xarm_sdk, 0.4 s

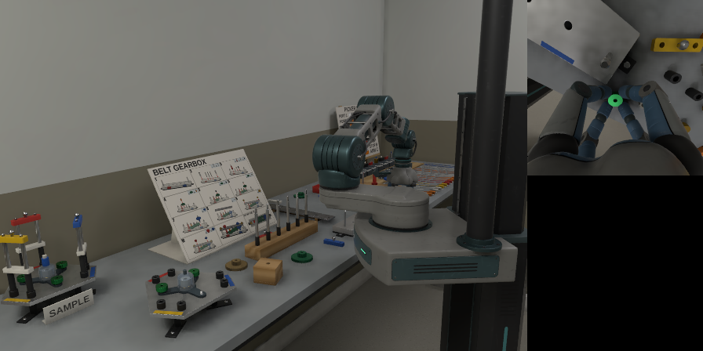R -109 -487 19, -1 0 -100, -79 -62 0, 23, tips 0 -21 158, 22 0 158, 0 21 158, -20 0 158. Base. Camera 401 1010 492, 1 -98 -22, -100 0 -4
arm.set_servo_cartesian([-108.6, -487.1, 18.7, 179.8, 0.3, -51.8])
arm.set_gripper_position(122)
arm.move_thumb(0.0, -21.1, 158.1)
arm.move_index(21.9, 0.0, 158.2)
arm.move_middle(0.0, 20.9, 157.5)
arm.move_ring(-20.2, 0.0, 158.5)
base.move(0.0, 0.0, 0.0)

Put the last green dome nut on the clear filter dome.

arm.set_servo_cartesian([-108.7, -487.3, 18.3, 179.8, 0.3, -51.8])
arm.set_gripper_position(29)
arm.move_thumb(0.0, -9.0, 152.3)
arm.move_index(4.3, 0.0, 149.8)
arm.move_middle(0.0, 5.8, 149.7)
arm.move_ring(-1.7, 0.0, 149.1)
